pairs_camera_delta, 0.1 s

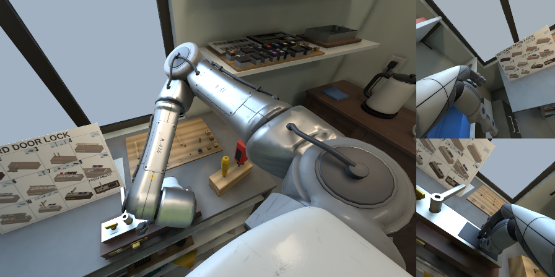R -135 218 565, -3 67 74, -43 -67 60, 5, tips 17 39 134, 26 61 136, 8 61 135, -12 47 60. L -619 230 52, 0 70 72, 63 56 -54, 104, tips 9 10 133, 25 -112 135, 7 -113 135, -11 -113 131. Base. Head -39 46. Camera 666, 0 -70 -72

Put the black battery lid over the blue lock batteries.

R: position x=+0 y=+0 z=+0 grip=+12 thumb thumb_x=-1 thumb_y=-7 thumb_z=+0 index index_x=+0 index_y=+7 index_z=-1 middle middle_x=+0 middle_y=+6 middle_z=+0 ring ring_x=+0 ring_y=-1 ring_z=+4 | L: position x=+0 y=+0 z=+0 rotation rx=+0.1 ry=+0.0 rz=+0.0 | base forward=+0 left=+0 turn_left=+0.0
